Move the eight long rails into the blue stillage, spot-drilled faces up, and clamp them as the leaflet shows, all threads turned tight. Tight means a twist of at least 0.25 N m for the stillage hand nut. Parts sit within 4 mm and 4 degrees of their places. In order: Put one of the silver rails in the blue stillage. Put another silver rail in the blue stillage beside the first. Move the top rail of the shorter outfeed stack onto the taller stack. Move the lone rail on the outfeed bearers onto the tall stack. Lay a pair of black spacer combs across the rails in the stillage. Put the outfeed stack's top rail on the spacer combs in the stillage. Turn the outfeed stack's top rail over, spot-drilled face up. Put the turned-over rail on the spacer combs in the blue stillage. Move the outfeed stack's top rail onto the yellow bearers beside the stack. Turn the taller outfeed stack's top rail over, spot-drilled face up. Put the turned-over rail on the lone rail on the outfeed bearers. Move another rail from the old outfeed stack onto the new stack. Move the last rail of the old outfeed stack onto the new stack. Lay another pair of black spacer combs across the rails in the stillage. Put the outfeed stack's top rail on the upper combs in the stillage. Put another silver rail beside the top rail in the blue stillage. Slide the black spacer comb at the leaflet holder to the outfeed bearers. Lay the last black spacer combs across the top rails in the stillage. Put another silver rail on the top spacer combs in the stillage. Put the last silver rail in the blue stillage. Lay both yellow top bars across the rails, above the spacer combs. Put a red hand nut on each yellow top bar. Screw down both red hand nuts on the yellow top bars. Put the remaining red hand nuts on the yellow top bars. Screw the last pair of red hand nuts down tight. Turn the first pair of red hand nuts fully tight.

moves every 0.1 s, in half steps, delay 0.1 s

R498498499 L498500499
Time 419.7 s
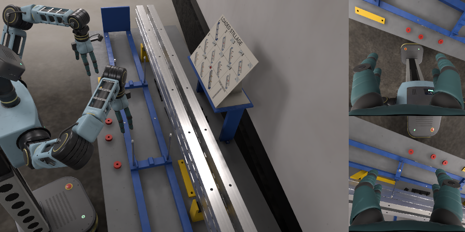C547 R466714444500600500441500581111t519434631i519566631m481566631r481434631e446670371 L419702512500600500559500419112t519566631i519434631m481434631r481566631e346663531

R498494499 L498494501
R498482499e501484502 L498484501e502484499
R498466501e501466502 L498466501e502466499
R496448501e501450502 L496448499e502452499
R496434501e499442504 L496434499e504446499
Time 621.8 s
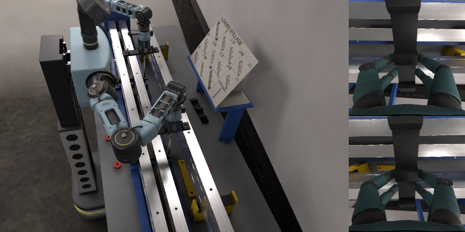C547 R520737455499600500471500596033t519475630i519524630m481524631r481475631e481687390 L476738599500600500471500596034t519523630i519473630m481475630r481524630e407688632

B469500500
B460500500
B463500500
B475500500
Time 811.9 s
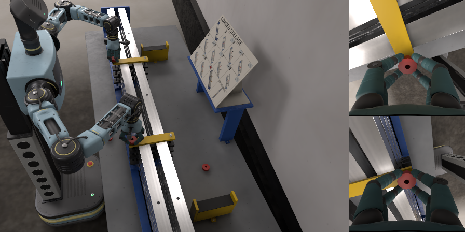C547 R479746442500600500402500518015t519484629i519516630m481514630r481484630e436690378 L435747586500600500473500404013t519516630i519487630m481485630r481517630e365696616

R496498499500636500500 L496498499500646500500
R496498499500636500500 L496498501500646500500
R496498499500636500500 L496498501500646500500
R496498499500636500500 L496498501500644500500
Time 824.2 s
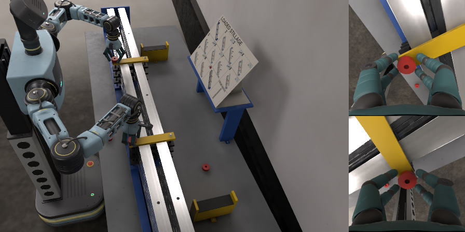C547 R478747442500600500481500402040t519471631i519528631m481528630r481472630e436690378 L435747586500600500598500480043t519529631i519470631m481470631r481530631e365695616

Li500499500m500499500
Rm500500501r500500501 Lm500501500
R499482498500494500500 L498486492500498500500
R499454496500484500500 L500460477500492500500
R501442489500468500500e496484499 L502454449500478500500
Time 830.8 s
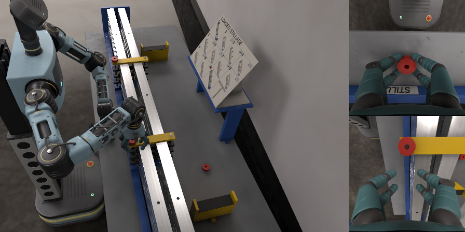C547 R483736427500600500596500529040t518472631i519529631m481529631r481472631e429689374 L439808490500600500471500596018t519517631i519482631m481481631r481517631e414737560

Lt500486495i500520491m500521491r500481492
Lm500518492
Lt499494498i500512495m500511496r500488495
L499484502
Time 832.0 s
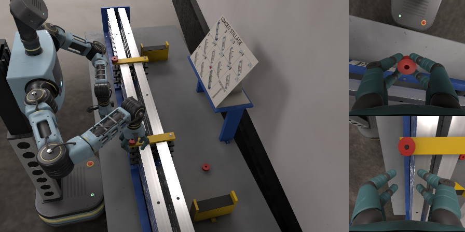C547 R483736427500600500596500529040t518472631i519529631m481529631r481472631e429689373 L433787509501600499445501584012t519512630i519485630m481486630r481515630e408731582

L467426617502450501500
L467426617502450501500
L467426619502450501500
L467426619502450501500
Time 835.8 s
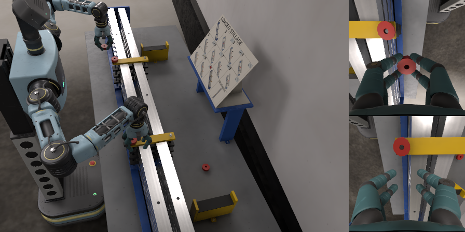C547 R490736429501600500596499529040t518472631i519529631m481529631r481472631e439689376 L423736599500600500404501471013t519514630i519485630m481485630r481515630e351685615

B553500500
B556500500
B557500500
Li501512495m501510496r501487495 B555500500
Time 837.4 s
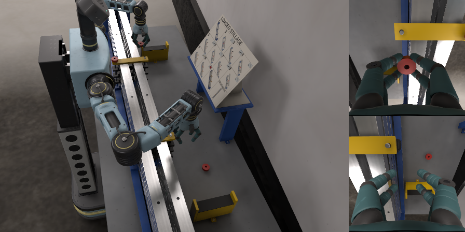C547 R537736442500600500596500529040t518472631i519529631m481529631r481472631e483689389 L470736612500600500404500471013t519514630i519485630m481485630r481515630e395685628

Li502512495m502510496r502487494
Li502512495m502510496r502487494
Li502512495m502510496r502487494
Li502512495m502510497r502487495
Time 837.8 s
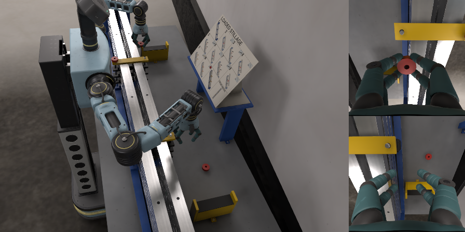C547 R537736442500600500596500529040t518472631i519529631m481529631r481472631e483689389 L470736612500600500404500471013t519514630i519485630m481485630r481515630e395685628

Li502512495m502510497r502488495
Li502512495m502510497r502488495
R506514500500488500500t500497501i500503501m500503500r500497500 Li502512495m502510496r502487495
R523540506500468500500 Li502512495m502510496r502487495
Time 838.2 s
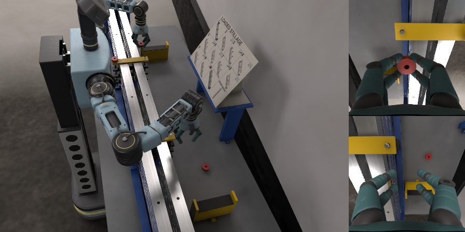C547 R537736442500600500596500529041t518471631i519529631m481529631r481472631e483689389 L470736612500600500404500471013t519514630i519485630m481485630r481515630e395685628

R538566510500448500500i500502500 Li502512495m502510496r502487495
R546582514500436500500 Li502512495m502510497r502487495
R550586515499432498500 Li502512495m502510497r502487495
R547588514499432498500 Li502512495m502510497r502487495
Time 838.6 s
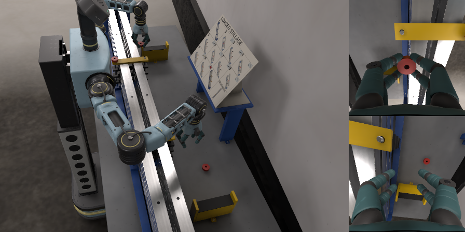C547 R543747444499600500584501554046t518469632i519531631m481531631r481469631e488691392 L470736612500600500404500471013t519514630i519485630m481485630r481515630e395685628

R549586513501432498500 Li502512495m502510497r502487495
R549586513501430498500 Li502512495m502510496r502487495
R550586515501430498500 Li502512495m502510496r502487495
R550586515499430498500e545518543 Li502512495m502510496r502487495
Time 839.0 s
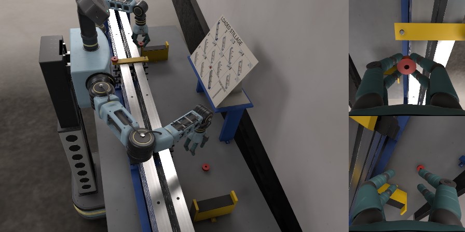C547 R551761446499600500557501582046t518469632i519531631m481531631r481469631e495694398 L470736612500600500404500471013t519514630i519485630m481485630r481515630e395685628

R550586515499432498500 Li502512495m502510497r502487495
R550586515499432498500 Li502512495m502510497r502487495
R550586515501432498500 Li502512495m502510497r502487495
R549588513501430498500 Li502512495m502510496r502487494
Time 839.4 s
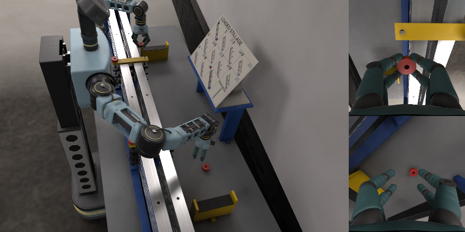C547 R560776449499600500521501598046t518469632i519531631m481531631r481469631e503698406 L470736612500600500404500471013t519514630i519485630m481485630r481515630e395685628

R547586514501432498500 Li502512495m502510496r502487494
R547584514501434498500 Li502512495m502510496r502487495
R539568512499446496500 Li502512495m502510497r502487495
R525544507499464496500 Li502512495m502510497r502487495
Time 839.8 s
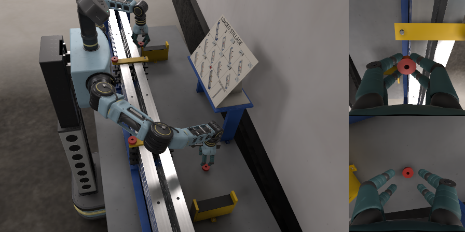C547 R568790451499600500483500599046t518469632i519531631m481531631r481469631e509705417 L470736612500600500404500471013t519514630i519485630m481485630r481515630e395685627

R511520503499480496500 Li502512495m502510497r502487495
Li502512495m503510496r502487495
Li503512495m503510496r502487495
Li503512495m503510496r503487495
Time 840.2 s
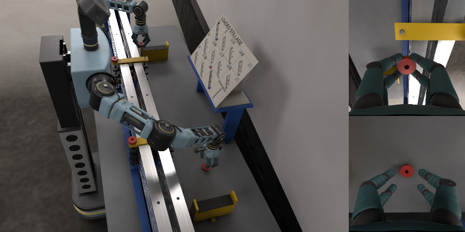C547 R571794452500600500471500596046t518469632i519531631m481531631r481469631e509707419 L470736612500600500404500471013t519514630i519485630m481485630r481515630e395685627

R500500500 Li503512495m503510497r503487495
Li503512495m503510497r503487495
Lt499494498i503512495m503510497r503487495
R498504499 Li503512495m503510497r503487495
R498524499 Li503512495m503510496r503487495
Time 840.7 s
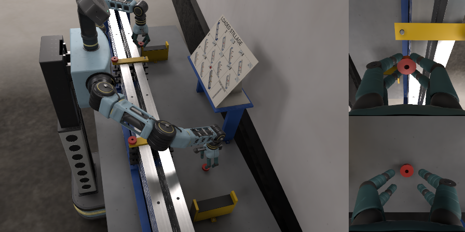C547 R571794452500600500471500596046t518469632i519531631m481531631r481469631e510707419 L470736612500600500404500471013t519513630i519485630m481485630r481515630e395685627

R500546500 Li503512495m503510496r503487495
R500558500500502500500 Li503512495m503510496r503487494
R500558500e507526533 Li503512495m503510497r503487495
R500550500 Li503512495m503510497r503487495
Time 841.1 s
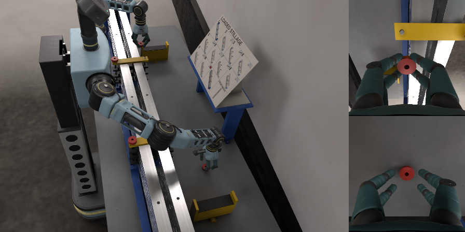C547 R571801452500600500471500596046t518469632i519531631m481531631r481469631e510711423 L470736612500600500404500471013t519513630i519485630m481485630r481515630e395685627

R498540499 Li503512495m503510497r503487495
R498524499 Li503512495m503510496r503487494
Li503512495m503510496r503487494
Li503512495m503510496r503487495
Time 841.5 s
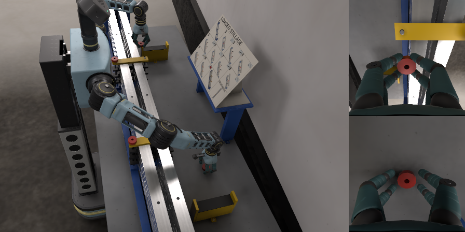C547 R571808452500600500472500596046t518469632i519531631m481531631r481469631e511714426 L470736612500600500404500471013t519513630i519485630m481485630r481515630e395685627

Li503513495m503510497r503487495
Li503513495m503510497r503487495
Li503512495m503510497r503487495
Li503512494m503510496r503487494
Li503512495m503510496r503487495
R499500498 Li503512495m503510496r503487494
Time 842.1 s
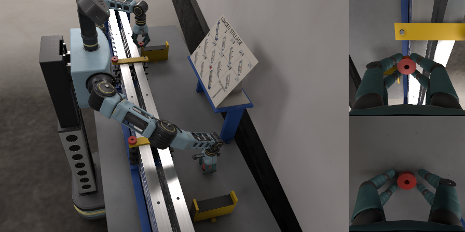C547 R571808452500600500472501596046t518469632i519531631m481531631r481469631e511714426 L470736612500600500404500471013t519513630i519485630m481485630r481515630e395685627

Li503512495m503510496r503487494
Li503512495m503510497r503487495
Li503512495m503510497r503487495
Li503512495m503510497r503487495
Li503512495m503510496r503487494
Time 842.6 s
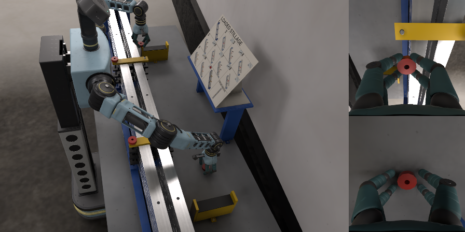C547 R571808452500600500472500596046t518469632i519531631m481531631r481469631e511714426 L470736612500600500404500471013t519513630i519485630m481485630r481515630e395685627

Li503512495m503510496r503487494
Rt500506500i500495500m500495500r500505500 Li503512495m504510496r503487494
Li503512495m504510497r503487495
Rt500506500i500495500m500494500r500506500 Li503512495m504510497r503487495
Rt500506500i500495500m500494500r500506500 Li503512495m504510497r503487495
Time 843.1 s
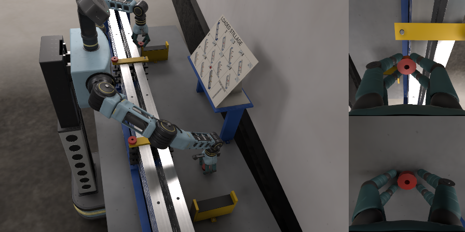C547 R571808452500600500472501596037t518474632i519527631m481528631r481473631e511714426 L470736612500600500404500471013t519513630i519485630m481485630r481515630e395685627

Rt500506500i500495500m500494500r500506500 Li503512495m504510497r503487495
Rt500506500i500495500m500494500r500506500 Li504512495m504510496r503487494
Rt500506500i500495500m500494500r500506500 Li504512495m504510496r503487494
Rt500506500i500495500m500494500r500506500 Li504512495m504510496r503487494
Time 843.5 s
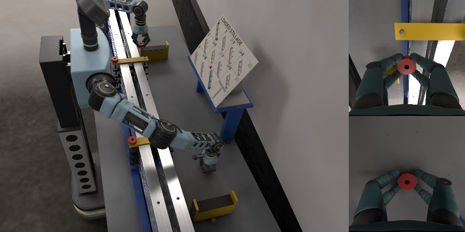C547 R571808452500600500472501596024t518481632i519522631m481521631r481479631e511714426 L470736612500600500404500471013t519513630i519485630m481485630r481515630e395685627

R498498499t500507500i500495500m500494500r500506500 Li504512495m504510497r504487495
Rt500501499i500499500m500499500r500506500 Li504512495m504510497r504487495
Rr500506500 Li504512495m504510497r504487495
Rt500507498i500494498m500492497r500505498 Li504512495m504510496r504487495
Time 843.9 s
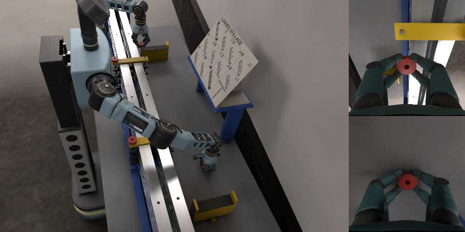C547 R571808452500600500472501596019t518484632i519520632m481519632r481485632e511714426 L470736612500600500404500471013t519513630i519485630m481485630r481515630e395685627

Rt500512496i500486495m500484494r500511495 Li504512495m504510496r504487495
Rt500512496i500484494m500482493r500513494 Li504512495m504510496r504487495
Ri500484494 Li504512495m504510497r504487495
Li504512495m504510497r504487495
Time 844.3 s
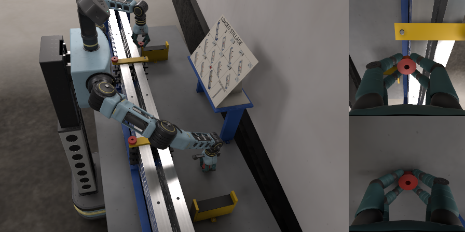C547 R571808452500600500472501596015t519486631i519518631m481517631r481487631e511714426 L470736612500600500404500471013t519513630i519485630m481485630r481515630e395685627

R498484499i500485495 Li504512495m504510497r504487495
R498458499 Li504512495m504510496r504487494
R490432501500488500500 Li504512495m504510496r504487494
R477414507502470499500 Li504512495m504510496r504487494
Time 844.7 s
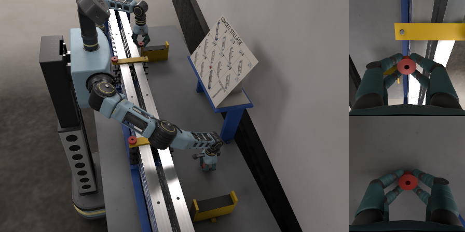C547 R571805452500600499471501596015t519486631i519518631m481517631r481487631e510711423 L470736612500600500404500471013t519513630i519485630m481485630r481515630e395685627

R462410513500450500500t500511496i500483494m500482493r500514494 Li504512495m504510497r504487495
R451410516501436502500t500512495i500481493m500480492r500516492 Li504512495m504510497r504487495
R445412520501428502500t500514494i500480491m500479490r500518491 Li504512495m504510497r504487495
R441414521501424502500i500480492m500479491e479456456 Li504512495m504510496r504487494
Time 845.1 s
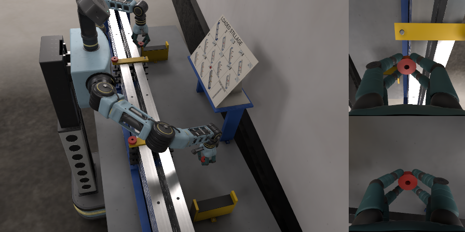C547 R565790454501600500447501584014t519487631i519518631m481516631r481487631e507703413 L470736612500600500404500471013t519513630i519485630m481485630r481515630e395685627

R441414521501422502500t499513495 Li504512495m504510496r504487494
R441414521501422502500 Li504512495m504510496r504487494
R441416519499424502500 Li504512495m504510497r504487495
R441416521499424502500 Li504512495m504510497r504487495
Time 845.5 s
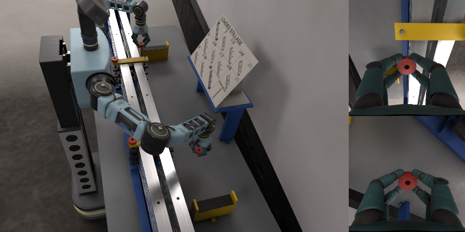C547 R556776458501600500416501554014t519487631i519517631m481516631r481487631e503697406 L470736612500600500404500471013t519513630i519485630m481485630r481515630e395685628

R441414521499424502500 Li504512495m504510497r504487495
R441414521501422502500 Li504512495m504510496r504487494
R441416519501422502500 Li504512495m504510496r504487494
R441416521501422502500 Li504512495m504510496r504487494
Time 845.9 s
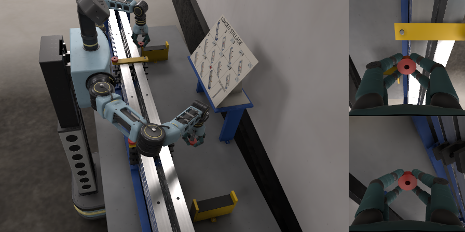C547 R547762461501600500401501514014t519487631i519517631m481516631r481487631e499693401 L470736612500600500404500471013t519513630i519485630m481485630r481515630e395685628

R441416519499424502500 Li504512495m504510497r504487495
R441414521498424501500e489474491 Li504512495m504510497r504487495
R443416520498424501500e492474492 Li504512495m504510497r504487495
R443418520501426502500e495476497 Li504512495m504510497r504487495
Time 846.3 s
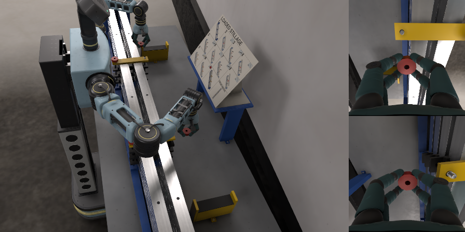C547 R537748464501600500404501471014t519487631i519517631m481516631r481487631e497689399 L470736612500600500404500471013t519513630i519485630m481485630r481515630e395685628

R452432516499438502500e498482499 Li504512495m504510496r504487495
R469456509501460502500e498486499 Li504512495m504510496r504487495
R485478504501480502500 Li504512495m504510496r504487494
R494492502501492502500 Li504512495m504510497r504487495
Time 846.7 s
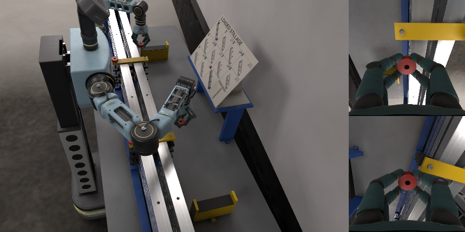C547 R530738467501600500419501442014t519487631i519517631m481516631r481487631e496686399 L470736612500600500404500471013t519513630i519485630m481485630r481515630e395685628

R496496499 Li504512495m504510497r504487495
Li504512495m504510497r504487495
Li504512495m504510496r504487494
Li504512495m504510496r504487494
Li504512495m504510496r504487494
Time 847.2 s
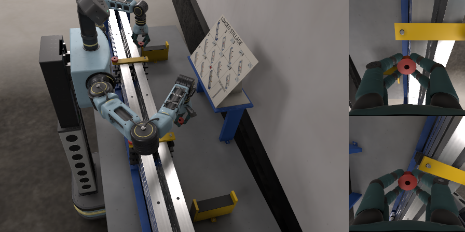C547 R530738467500600500420500440014t519487631i519517631m481516631r481487631e496686399 L470736612500600500404500471013t519513630i519485630m481485630r481515630e395685628

Li504512495m504510497r504487495
Ri501480491m501480491r501518491 L499498498500496500500i504512495m504510497r504487495
L504500493500476500500i504512495m504510497r504487495
Ri501480491m501480491r501518491 L510500485500452500500i504512495m504510496r504487495
Ri501480491m501480491r501518491 L515500481500434500500i504512495m504510496r504487495
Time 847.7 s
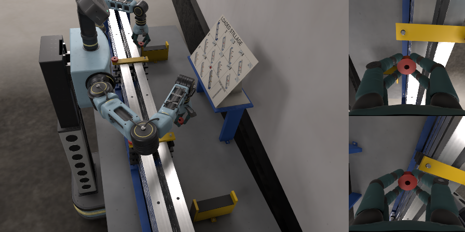C547 R530738467500600500420500440014t519487631i519517631m481516631r481487631e496686399 L471736611500600500408500461013t519513630i519485630m481485630r481515630e396685628

Ri501480491m501480491r501518491 L519500478500428500500t498493497i504514494m504512495r504485494
Ri501480491m501480491r501518491 L519502478500426500500t498491496i504516493m504514494r504483492
Ri501480491m501480491r501518491 L518502476499424498500t498490496i505518492m505516494r504482492
Ri501480491m501480491r501518491 L518500476499424498500i505518492m505516494r504482492
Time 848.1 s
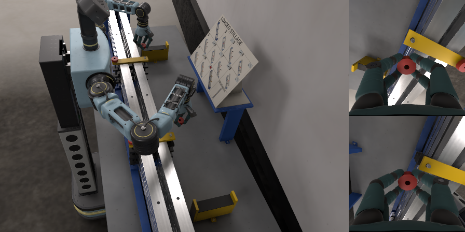C547 R530738467500600500420500440014t519487631i519517631m481516631r481487631e496686399 L474737608499600500432500427012t519513630i519485630m481485630r481515630e401688630

Ri501480491m501480491r501518491 L518500476499424498500i505518492m505516494r504482492
Ri502480491m502480491r501518491 L519500478500424500500i505518492m505516493r504482492
Rt499512495i502480491m502480491r502518491 L519502478500424500500i505518492m505516493r504482492
Ri502480491m502480491r502518491 L519500478500424500500i505518492m505516493r504482492
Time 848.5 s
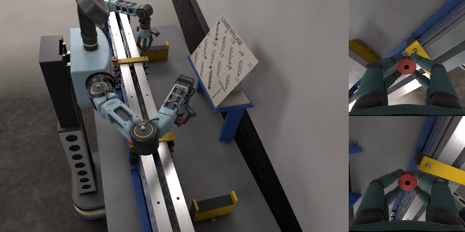C547 R530738467500600500420500440014t519487631i519517631m481516631r481487631e496686399 L477737604500600500470500405012t519513630i519485630m481485630r481515630e406691631

Ri502480491m502480491r502518491 L519500478499424498500i505518492m505516493r504482492
Ri502480491m502480491r502518491 L519500478501424498500i505518492m505516494r504482492
Ri502480491m502480491r502518491 L518502476500426500500i505518492m505516494r504482492
Ri502480491m502480491r502518491 L516502477500428500500i505518492m505516494r504482492
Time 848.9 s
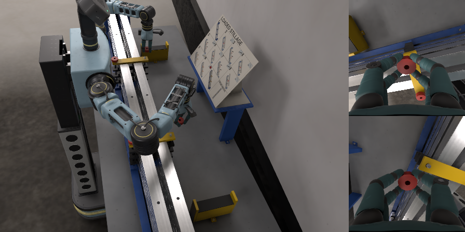C547 R530738467500600500420500440014t519487631i519517631m481516631r481487631e496686399 L481737601500600500513500401012t519513630i519485630m481485630r481515630e412694631

Ri502480491m502480491r502518491 L517500479500432500500i505518492m505516493r504482492
Ri502480491m502480491r502518491 L510500485499450498500i505518492m505516493r504482492
Ri502480491m502480491r502518491 L506500492500470500500i505518492m505516493r504482492
Ri502480491m502480491r502518491 Li505518492m505516494r504482492
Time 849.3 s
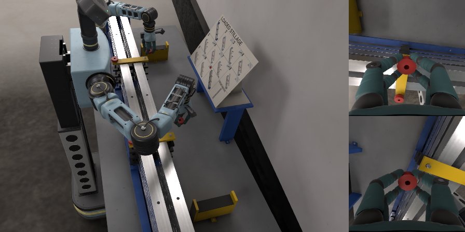C547 R530738467500600500420500440014t519487631i519517631m481516631r481487630e496686399 L483738598500600500543500410012t519513630i519485630m481485630r481515630e415696631

Ri502480491m502480491r502518491 Lt499494498i504512495m504510496r504488495
Ri502480491m502480491r502518491 L498498499i504512495m504510496r504488495
Ri502480491m502480491r502518491 Li504512495m504510496r504488495
Ri502480491m502480491r502518491 Li504512495m504510496r504488495
Ri502480491m502480491r502518491 Li504512495m504510496r504488495
Ri502480491m502480491r502518491 Li504512495m504510496r504488495
Ri502480491m502480491r502518491 Li504512495m504511496r504488495
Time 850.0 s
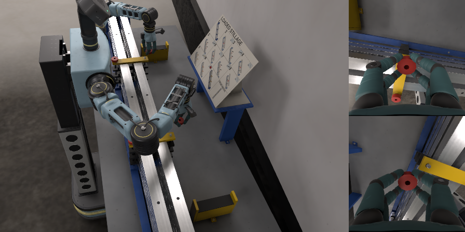C547 R530738467500600500420500440014t519487631i519517631m481516631r481487630e496686399 L483738598500600500545500410013t519513630i519485630m481484630r481515630e416696631

Ri502480491m502480491r502518491 Li504513495m504511497r504488495 B495500500
Ri502480492m502480491r502518492 Li504513495m504510497r503488495 B483500500
Ri502480492m502480491r502518492 Li504512495m504511496r503488495 B469500500
Ri502480491m502479491r502518491 Li504513495m505511496r503488495 B461500500
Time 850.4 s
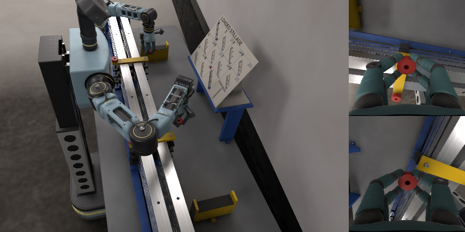C547 R525738466500600500420500440014t519487631i519517631m481516631r481487631e489686397 L479738596499600500545500410013t519513630i519485630m481484630r481515630e409696630

Ri502480491m502479491r502518491 L486494496501498498500i504513495m505511496r503488495 B464500500
Ri502480492m502479491r502518492 Li504513495m505511496r503488495 B478500500
Ri502480492m502480491r502518492 L511504503i504513495m505511496r503488495
Ri502480492m502479491r502518492 Li504513495m505511496r503488495
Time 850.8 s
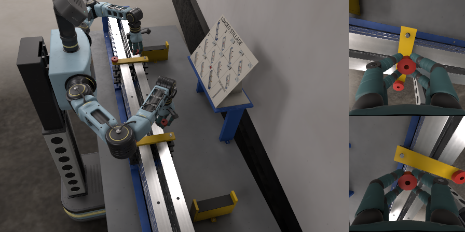C547 R512737462501600500420501440014t519487631i519517631m481516631r481487631e480686394 L465737593501600500545500411013t519513630i519485630m481484630r481515630e400696627

Ri502480491m502479491r502518491 Li504513495m505511496r503488495
Ri502480491m502479491r502518491 Li504513495m505511496r503488495
Ri502480491m502479491r502518491 Li504513495m505511496r503488495
Ri503480491m503479491r503518491 Li504513495m505511496r503488495
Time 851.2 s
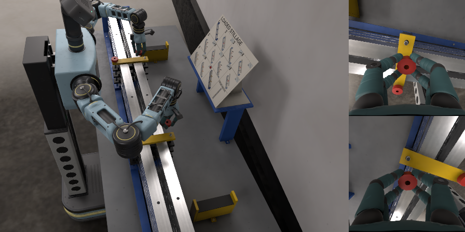C547 R515738463500600500420500440014t519487631i519517631m481516631r481487630e480686394 L468738593500600500545500411013t519513630i519485630m481484630r481515630e400696627

Ri503480491m503479491r503518492 Li504513495m505511496r503488495
Ri503480491m503479491r503518492 Li504513495m505511496r503488495
Ri503480491m503479491r503518492 Li504513495m505511496r503488495
Ri503480491m503479491r503518491 Li504513495m505511496r503488495
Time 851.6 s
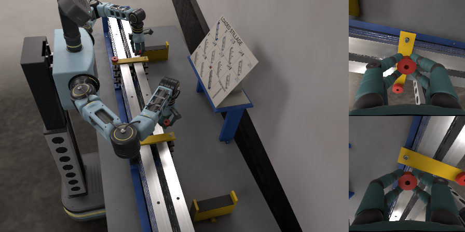C547 R515738463500600500420500440014t519487631i519517631m481516631r481487631e480686394 L468738594500600500545500411013t519513630i519485630m481484630r481515630e400696627

Ri503480491m503479491r503518491 Li504513495m505511496r503488495
R496498499t498512496i503480491m503479491r503518491 Li504513495m505511496r503488495
Ri503480491m503479491r503518491 Li504513495m505511496r503488495
R500508500i503480491m503479490r503518491 L500508500i504513495m505511496r503488495
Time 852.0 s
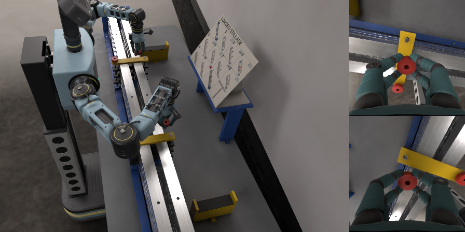C547 R514738463500600500420500440014t518486631i519517630m481516631r481487631e480686394 L468737593500600500545500411013t519513630i519485630m481484630r481515630e400696627

R501522502i503480491m503479491r503518491 L502522501i504513495m505511496r503488495
R499526502t499513495i503480492m503479491r503518492 L501526502i504513495m505511496r503488495
R499520502i503480492m503479491r503518492 L501520502i504513495m505511496r503488495
Ri503480492m503479491r503518492 Li504513495m505511496r503488495
